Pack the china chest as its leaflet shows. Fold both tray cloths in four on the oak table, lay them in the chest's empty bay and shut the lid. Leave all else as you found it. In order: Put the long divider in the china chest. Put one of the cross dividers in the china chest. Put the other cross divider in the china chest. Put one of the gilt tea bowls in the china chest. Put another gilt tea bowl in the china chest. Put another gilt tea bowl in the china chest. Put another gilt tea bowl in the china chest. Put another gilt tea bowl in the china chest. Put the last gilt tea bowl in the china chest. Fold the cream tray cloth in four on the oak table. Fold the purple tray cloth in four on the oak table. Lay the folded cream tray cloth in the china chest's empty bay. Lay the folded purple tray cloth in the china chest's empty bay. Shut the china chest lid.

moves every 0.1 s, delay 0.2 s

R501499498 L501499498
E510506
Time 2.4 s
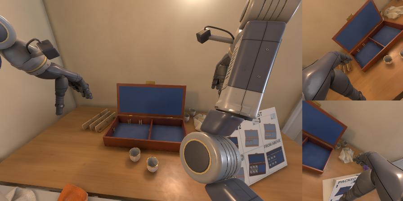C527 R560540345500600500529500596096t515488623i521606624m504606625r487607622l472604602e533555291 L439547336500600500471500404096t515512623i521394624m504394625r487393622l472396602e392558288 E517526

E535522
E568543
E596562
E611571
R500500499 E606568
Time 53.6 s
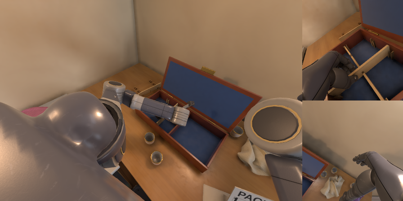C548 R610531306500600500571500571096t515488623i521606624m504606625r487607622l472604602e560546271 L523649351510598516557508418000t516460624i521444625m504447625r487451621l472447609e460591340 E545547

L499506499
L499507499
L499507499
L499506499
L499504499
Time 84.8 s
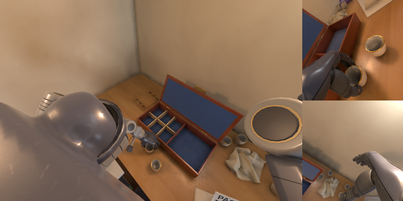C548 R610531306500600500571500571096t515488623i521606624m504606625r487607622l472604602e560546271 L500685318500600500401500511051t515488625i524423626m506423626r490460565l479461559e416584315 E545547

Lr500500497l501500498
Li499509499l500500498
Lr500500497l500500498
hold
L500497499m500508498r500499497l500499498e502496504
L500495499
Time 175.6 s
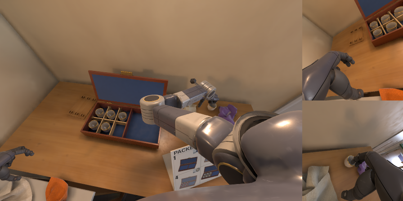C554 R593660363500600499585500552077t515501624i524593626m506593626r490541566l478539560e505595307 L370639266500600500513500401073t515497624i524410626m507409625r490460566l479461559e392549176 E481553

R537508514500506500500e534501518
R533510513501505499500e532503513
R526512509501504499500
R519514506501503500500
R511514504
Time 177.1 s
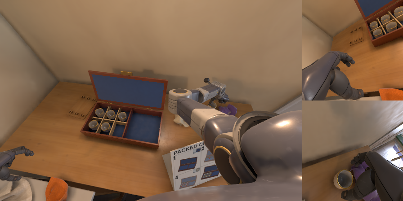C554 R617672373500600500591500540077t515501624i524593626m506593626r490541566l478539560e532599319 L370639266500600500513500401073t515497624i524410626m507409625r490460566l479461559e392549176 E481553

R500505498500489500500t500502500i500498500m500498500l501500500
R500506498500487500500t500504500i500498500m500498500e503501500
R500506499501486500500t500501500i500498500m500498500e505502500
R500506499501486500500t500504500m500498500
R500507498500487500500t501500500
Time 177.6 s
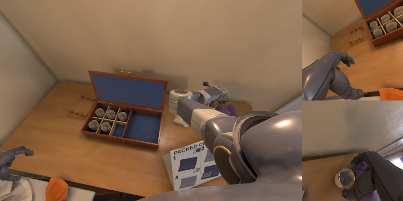C554 R617675372500600500582500557072t515504624i524591626m506591625r490541566l479539560e533600319 L370639266500600500513500401073t515497624i524410626m507409625r490460566l479461559e392549176 E481553

R500508498500490500500t500499500i500499500
R500510499500494500500t500499500
R500511499500497501500t500499500
R501511499
R501508499
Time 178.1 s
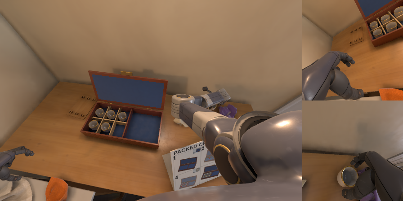C554 R616680372500600500570500572069t515505624i524589626m506589625r490541566l479539560e535604316 L370639266500600500513500401073t515497624i524410626m507409625r490460566l479461559e391549176 E481553

R500505500
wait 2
R501500499
hold
Rt500504500i500496500m500496500
Rt500505500m500495500
Ri500496500m500495500
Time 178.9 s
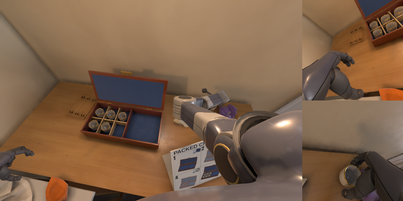C554 R617683372500600500570500572070t515505624i524589626m506589625r490541566l479539560e537606316 L370639266500600500513500401073t515497624i524410626m507409625r490460566l479461559e391549176 E481553

Rt500504500i500496500m500495500
Rt500504500i500495500m500495500
Rt500504500i500495500m500495500
Rt500504500i500495500m500495500
Rt500504500i500495500m500495500
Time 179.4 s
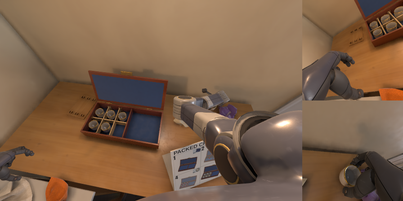C554 R617683372500600500570500572057t515510624i524583626m506582625r490541566l479539560e537606316 L370639266500600500513500401073t515497624i524410626m507409625r490460566l479461559e391549176 E481553

Rt500499500i500495500m500500499
Rt500503500i500499500m500499500
Rt500510499i500497499m500496499r500500498l500501498
Rt501516498i499495499m500493499r500500497l500500497
Ri499494499l501500497
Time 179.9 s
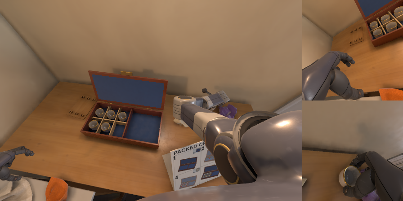C554 R617683372500600500570500572052t515511625i524578626m506579625r490541566l479539560e537606316 L370639266500600500513500401073t515497624i524410626m507409625r490460566l479461559e391549176 E481553

Rt501515498i499492499m500491498r500500497l501500497
Rr500500497
Rl500500498
Rt501515498r500500497l500500498
hold
R500497499r500501497l500501498
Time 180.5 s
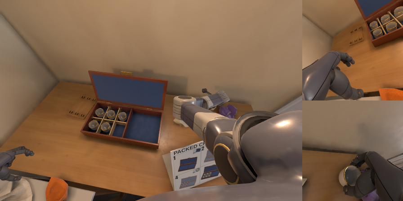C554 R617683372500600500570500572049t515514624i524578625m506578625r490540560l479539555e537606316 L370639266500600500513500401073t515497624i524410626m507409625r490460566l479461559e391549176 E481553

R500493499
R500487500
R501482499r500501498l500501499e494492505
R500478499e492491505
R498475498e490491504
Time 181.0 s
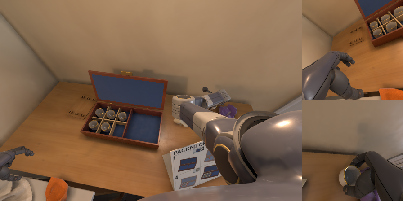C554 R616679372500600500570500572049t515514624i524578625m506578625r490541557l479540552e536605316 L370639266500600500513500401073t515497624i524410626m507409625r490460566l479461559e391549176 E481553

R493475496500499500500r499502499l500501499e486492502
R488477493500498500500
R481482490500497500500
R474485488500497500500
R468489484500497500500e468500486
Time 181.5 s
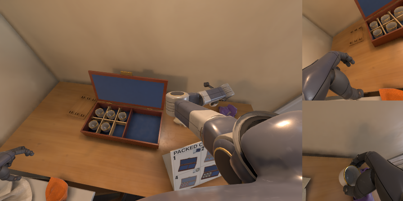C554 R612666370500600500568500573049t515514624i524578625m506578625r490543556l478542551e529601317 L370639266500600500513500401073t515497624i524410626m507409625r490460566l479461559e391549176 E481553

R465492482500496500500
R463493482499496501500
R463493482499496501500
R463493482500496501500e468498474
R463493482500496500500e469495473
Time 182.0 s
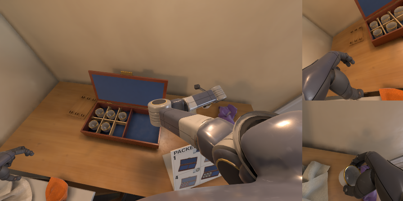C554 R593661361500600500563500578049t515514624i524578625m506578625r490543556l478542551e512602308 L370639266500600500513500401073t515497624i524410626m507409625r490460566l479461559e392549176 E481553

R462493482500495500500e470494472
R462494482499495501500
R462495483499495501500
R462496484500494501500
R462497484500493500500
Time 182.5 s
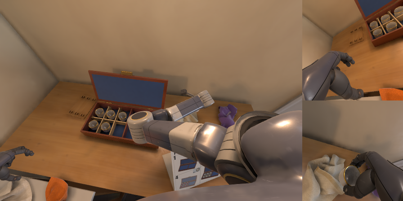C554 R572657351500600500556500583049t515514624i524578625m506578625r489543556l478542551e495600291 L370639266500600500513500401073t515497624i524410626m507409625r490460566l479461559e392549176 E481553

R462499484499492500500e481488465
R462500485499491501500e483487466
R464500487500492501500e487488468
R479500492500495500500
R494500497
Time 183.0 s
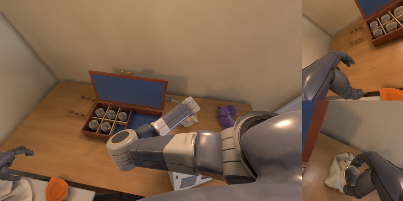C554 R550656343500600500543500590049t515514624i524578625m506578625r489543556l478542551e484595271 L370639266500600500513500401073t515497624i524410626m507409625r490460566l479461559e392549176 E481553

hold
hold
hold
hold
Re502505497
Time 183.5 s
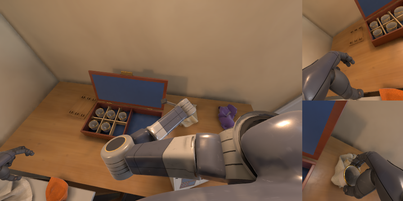C554 R546656342500600500540500591049t515514624i524578625m506578625r489543556l478542551e482593266 L370639266500600500513500401073t515497624i524410626m507409625r490460566l479461559e392549176 E481553

Re507515490
Re511522485
Re514523484
R501500499e515523484
R489500495500497501500e508511479
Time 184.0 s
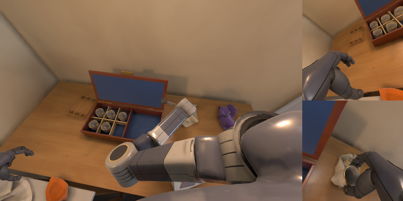C554 R546656342500600500540500591049t515514624i524578625m506578625r489543556l478542551e485599262 L370639266500600500513500401073t515497624i524410626m507409625r490460566l479461559e392549176 E481553

R472500489500493501500e498495471
R462500486500491500500e493486466
R460500485500491500500
R461500485500491500500
R461501486500491500500
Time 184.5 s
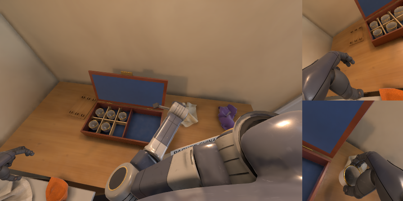C554 R533657337500600500531500595049t515514624i524578625m506578625r489543556l478542551e487602248 L370639266500600500513500401073t515497624i524410626m507409625r490460566l479461559e392549176 E481553

R461501487499492500500
R461501488500492500500
R459501490500492501500
R459501491500492501500
R459500493500493500500
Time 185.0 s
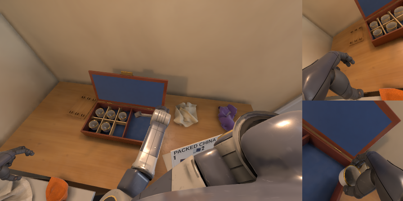C554 R510657330501600500515500599049t515514624i524578625m506578625r489543556l478542551e485592233 L370639266500600500513500401073t515497624i524410626m507409625r490460566l479461559e392549176 E481553

R459501495500494500500
R459501496500494501500
R459501496500493501500
R459501496500493500500
R459501496500494500500
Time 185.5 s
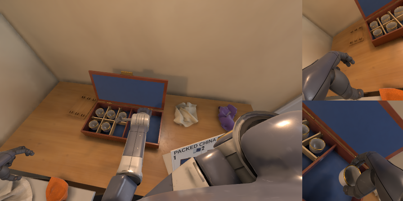C554 R487658327500600500502500600049t515514624i524578625m506578625r489543556l478542551e483582228 L370639266500600500513500401073t515497624i524410626m507409625r490460566l479461559e392549176 E481553

R458500496500494501500e496490503
R459501496500494501500e497495503
R462502496500494500500e499501503
R465503496500495500500e500506504
R472504497500496500500e501508503
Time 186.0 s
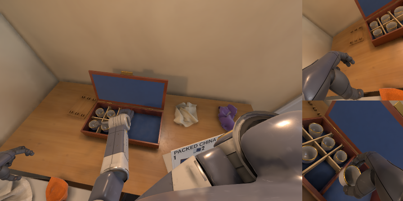C554 R463659325500600500489500599049t515514624i524578625m506578625r489543556l478542551e481576229 L370639266500600500513500401073t515497624i524410626m507409625r490460566l479461559e392548176 E481553

R479506497500496501500e501509504
R487508498e501508504
R493508499e501507503
R498506500501499500500e501506502
R501504500
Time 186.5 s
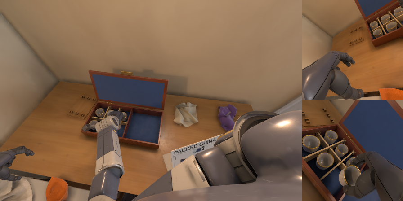C554 R450663324500600500483500599049t515514624i524578625m506578625r489543556l478542551e482580231 L370639266500600500513500401073t515497624i524410626m507409625r490460566l479461559e392549176 E481553

R501502499500500500500
hold
hold
R502499499
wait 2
R501502500
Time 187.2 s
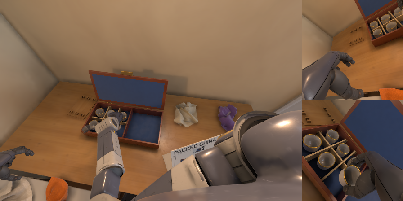C554 R449664324500600500483500598049t515514624i524578625m506578625r489543556l478542551e482582232 L370639266500600500513500401073t515497624i524410626m507409625r490460566l479461559e392549176 E481553

R501506500
R502512500
R502516500
R501517500
R502517500
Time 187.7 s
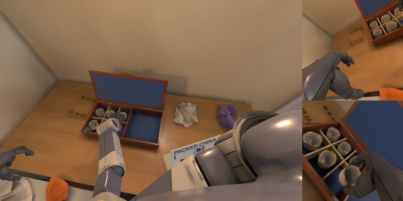C554 R450669324500600500483500598049t515514624i524578625m506578625r489543556l478542551e483585232 L370639266500600500513500401073t515497624i524410626m507409625r490460566l479461559e392549176 E481553

R502515500e502509506
R501513500
R501510500
R501508500
R501506499
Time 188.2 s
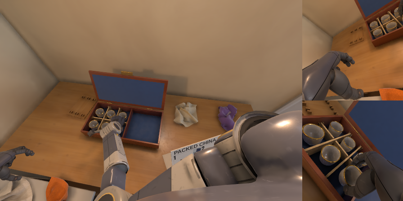C554 R450678324500600500483500598049t515514624i524578625m506578625r489543556l478542551e484591235 L370639266500600500513500401073t515497624i524410626m507409625r490460566l479461559e392549176 E481553

R502505499
R501503500
R501502500
hold
hold
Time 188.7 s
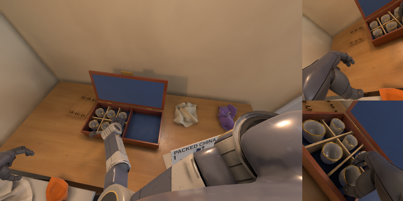C554 R449681324500600500483500598049t515514624i524578625m506578625r489543556l478542551e485594236 L370639266500600500513500401073t515497624i524410626m507409625r490460566l479461559e392549176 E481553

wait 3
R502499499
hold
hold
Rt500513499i499493500
Rt500506500i500497500m500496499
Rt500499500i500501500m500501500
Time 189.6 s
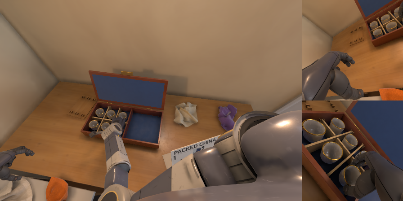C554 R450681324500600500483500598049t515514624i524578625m506578625r489543556l478542551e486594236 L370639266500600500513500401073t515497624i524410626m507409625r490460566l479461559e392549176 E481553

Rt500499500i500502500m500502500
Rt500498500i500504500m500503500
Rt500497500i500504500m500504500
Rm500503500
Rt500499500m500503500r500499502l500499501
Rr500498506l501498505
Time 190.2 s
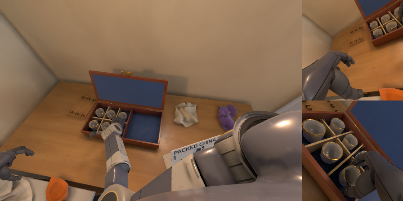C554 R450681324500600500483500598056t515511625i524582626m506581625r489543556l478542551e486594236 L370639266500600500513500401073t515497624i524410626m507409625r490460566l479461559e392549176 E481553

Rm500501500r500498504l501499504
Rr500498507l501498504
Rl501499504
Rr500499505
Rr500500502
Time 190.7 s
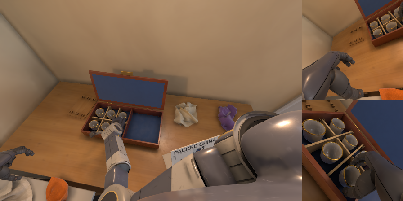C554 R450681324500600500483500598059t515510624i524583625m506584625r490541561l478540555e486594236 L370639266500600500513500401073t515497624i524410626m507409625r490460566l479461559e392549176 E481553

R501497500r500500502l500500502
R501495500r500500501
R501491499
R501487499
R501482499e494486497
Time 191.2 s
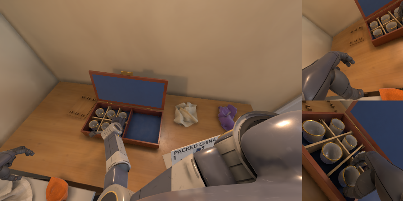C554 R450680324500600500483500598059t515510624i524583625m506584625r490540566l478539559e485593236 L370639266500600500513500401073t515497624i524410626m507409625r490460566l479461559e392549176 E481553

R502479499
R504478500500501500500
R508478501500502500500t500501500i500499500m500499500
R515480502500503500500
R522483503500504500500t500502500m500498500
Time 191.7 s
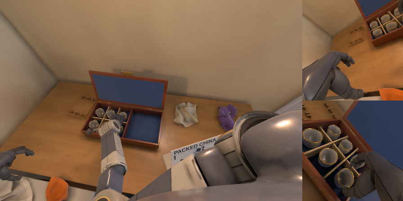C554 R450671324500600500483500599059t515510624i524583625m506584625r490540566l478539560e483586233 L370639266500600500513500401073t515497624i524410626m507409625r490460566l479461559e392549176 E481553

R530486504500507500500t500504500i500498500e497487496
R537488506500509500500t500501500i500499500e496487499
R541490507500509500500t500503500i500498500m500498500
R544491507500510500500t500501500
R545492507500510500500t500504500i500498500r500500499l501500499
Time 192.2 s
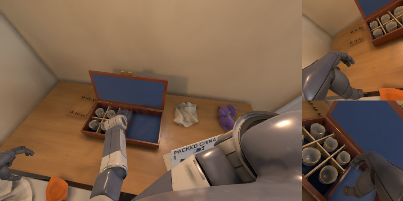C554 R463661327500600500494500600054t515512625i524582625m506582625r490540566l478539560e481579231 L370639266500600500513500401073t515497624i524410626m507409625r490460566l479461559e392548176 E481553

R544491507500510500500t499500500i500499500m500499500r501500500l501500500e497496506
R544491506500510500500t500503500i500498500m500498500e496495508
R544492506500510499500t500501500
R545492507500511500500t500504500i500498500r499500500
R545492508499511500500t500501500m500499500r499500500
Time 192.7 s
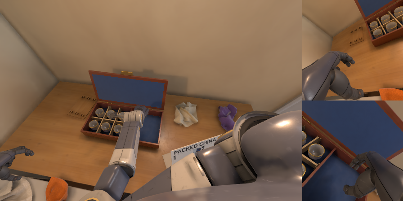C554 R487657331500600500513500599050t515515625i524580625m506580625r491540566l479539559e480576233 L370639266500600500513500401073t515497624i524410626m507409625r490460566l479461559e392549176 E481553

R544494509499511500500t500503500i500498500m500498500
R544496510498512501500t500501500i500498500
R544498511497514502500t500503500
R543500512497515503500t500501500i500498500m500498500e495502538
R543502513497515503500t500504500i500498500e497502542
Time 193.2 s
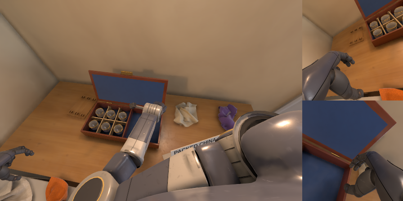C554 R511653336499600498534502594044t515518625i524577625m506577625r490540566l479539560e478579242 L370639266500600500513500401073t515497624i524410626m507409625r490460566l479461559e392548176 E481553

R543502513496515503500t500501500i500498500e500502546
R543502513496516504500m500499500e504502549
R543503513496516504500i500498500m500498500e508501551
R543503514496516503500t500503500e511501550
R543502513496516503500t500501500m500499500e515500549
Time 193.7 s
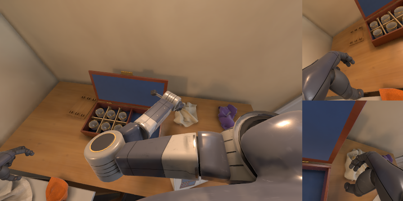C554 R534654343491599492560512579039t515520625i524574625m506575625r490540566l479539560e477581267 L370639266500600500513500401073t515497624i524410626m507409625r490460566l479461559e392549176 E481553

R542502513496515503500t500503500i500498500m500499500e520499548
R542503513497515504500t500501500m500498500e524500546
R540505513497515505500t500504500e527500544
R537507512496515505500t499500500i500499500e530500541
R534508513496514507500m500499500e533500538
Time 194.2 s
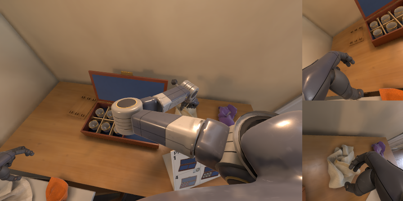C554 R557656350481598489579522557035t515523625i524572625m506573625r490540566l479539560e487581295 L370639266500600500513500401073t515497624i524410626m507409625r490460566l479461559e392549176 E481553

R531511513497513508500e536500535
R527514513498513509500t500499500
R524516512498513511500
R524517511498512511500
R524517511498512511500
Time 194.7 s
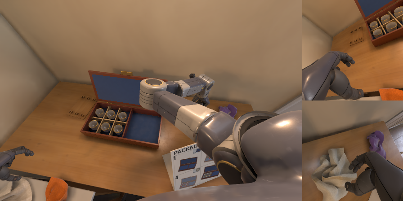C554 R574661358464593489587537532033t515523625i524571625m506571625r490540566l479539560e506581315 L370639266500600500513500401073t515497624i524410626m507409625r490460566l479461559e392549176 E481553

R522516512498512511500
R521516512498512510500
R519514509498510509500e543503510
R516511507498508508500
R511507505499506505500
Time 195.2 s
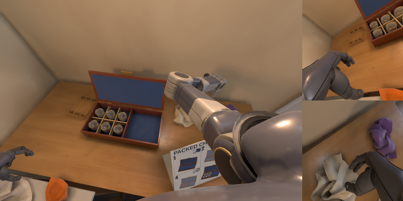C554 R585670365444583496582556509033t515523625i524571625m506571625r490540566l479539560e531584326 L370639266500600500513500401073t515497624i524410626m507409625r490460566l479461559e392549175 E481553

R507505503500504503500
R504502502
hold
R500500499500500500500
hold
